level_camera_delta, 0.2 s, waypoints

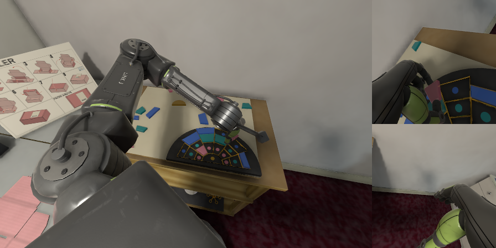R 495 280 134, 0 100 0, 70 0 72, 96, tips 15 -12 123, 21 106 124, 4 106 125, -13 107 122, -28 104 102. L 183 470 339, 0 100 0, -63 0 -78, 19, tips 17 -23 107, 17 -69 108, 6 -44 63, -10 -42 56, -22 -42 51. Base. Head 44 49. Camera 536, 0 75 66, 100 0 0

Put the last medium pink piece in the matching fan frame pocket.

R500499500500500500500 L479502464499521501485t500493498i501509497m500500500r500498499l500500500 B500500500
